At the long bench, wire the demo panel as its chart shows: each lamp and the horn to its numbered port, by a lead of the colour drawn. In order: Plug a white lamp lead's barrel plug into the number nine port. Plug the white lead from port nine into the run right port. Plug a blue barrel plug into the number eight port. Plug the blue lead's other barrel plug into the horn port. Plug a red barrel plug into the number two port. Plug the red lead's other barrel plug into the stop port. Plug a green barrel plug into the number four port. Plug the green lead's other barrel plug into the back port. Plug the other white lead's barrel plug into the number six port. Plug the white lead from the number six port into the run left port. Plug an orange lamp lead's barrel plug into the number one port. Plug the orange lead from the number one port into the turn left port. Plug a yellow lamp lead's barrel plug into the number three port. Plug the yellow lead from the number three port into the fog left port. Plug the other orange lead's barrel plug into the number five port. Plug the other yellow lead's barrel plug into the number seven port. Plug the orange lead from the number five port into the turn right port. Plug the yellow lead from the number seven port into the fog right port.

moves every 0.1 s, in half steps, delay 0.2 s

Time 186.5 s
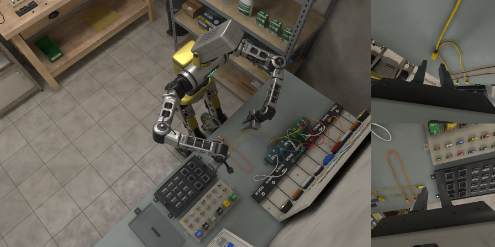C563 R523864368500600500430500429028e455805391 L567898440450587502497500400031e612835507

L500516500
L500508500
hold
hold
L500500500500500500469
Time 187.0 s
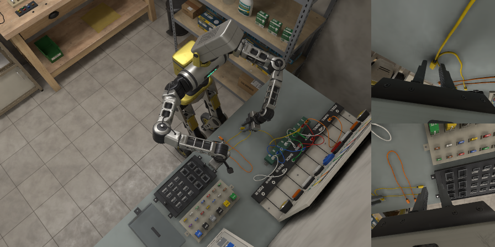C563 R523864368500600500430500429028e455805391 L567903440451587501498500400031e612837507

hold
hold
hold
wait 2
L502484499501500494500
L507466502500500487500
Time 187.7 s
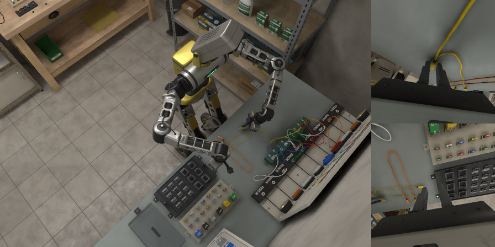C563 R523864368500600500430500429028e455805391 L567903440451587501498500400016e612837507

L524448512499504476500
L548442524498506468500
L576452537499508466500
L596466547499512466500
L609472553499514466500
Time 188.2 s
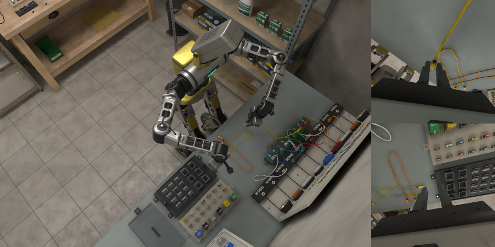C563 R523864368500600500430500429028e455805391 L577890445472596501495499400016e615824512

L613474555499514466500e515458562
L613474555496514465500
L613474555496514465500
L613474555494514466500
L613472555494514466500
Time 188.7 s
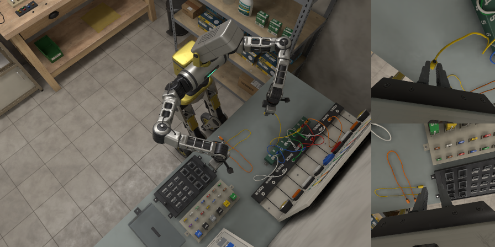C563 R523864368500600500430500429028e455805391 L604884458500600499483499401016e619815525

L611472553492512466500
L611472553492512466500e496492576
L613474549492514466500e493498576
L614474544489514466500e491508570
L617480531488514464500e489510559
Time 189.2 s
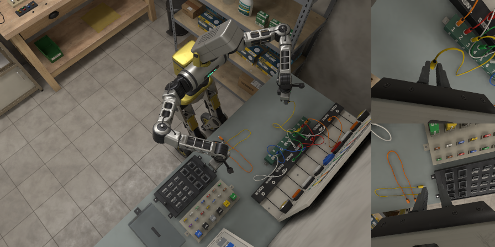C563 R523864368500600500430500429028e455805391 L638876473533594489469500405016e619812550

L622486518486512463500
L626490507484512462500
L627492501484512462500
L626494497482512463500
L622498492482512463500
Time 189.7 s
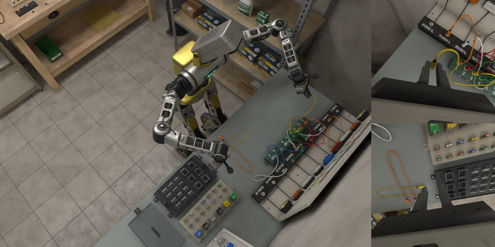C563 R523864368500600500430500429028e455805391 L671872478559576473458500409016e617817561

L613508484482510466500
L599516475483508471500e513524457
L569518472487504480500
L543516477493500488500
L519512485495500494500
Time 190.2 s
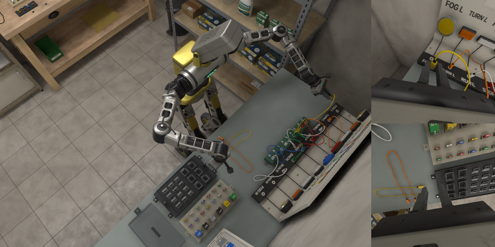C563 R524864368500600500430500429028e455804391 L699874474574552458451500413016e620823554

hold
hold
L500500500
L503502498
L519508488
